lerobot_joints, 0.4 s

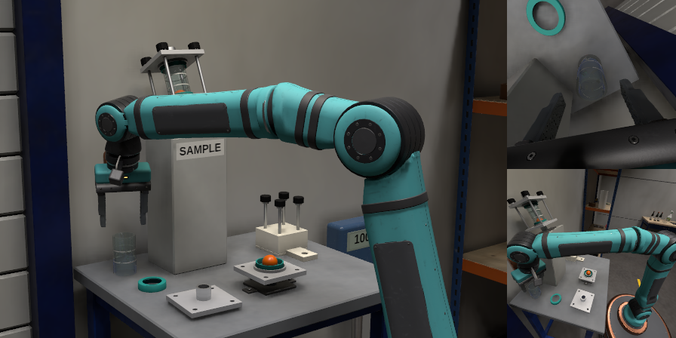R joints -43 9 87 -8 75 44, 615 466 127, 20 0 -98, 0 100 0, 72. Camera -888 584 529, 95 -25 -19, -26 -97 1
{"j1.pos": -42.5, "j2.pos": 8.7, "j3.pos": 87.2, "j4.pos": -8.2, "j5.pos": 75.2, "j6.pos": 44.1, "grip.pos": 66}

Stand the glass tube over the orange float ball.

{"j1.pos": -41.9, "j2.pos": 9.6, "j3.pos": 86.7, "j4.pos": -8.5, "j5.pos": 74.5, "j6.pos": 43.6, "grip.pos": 66}
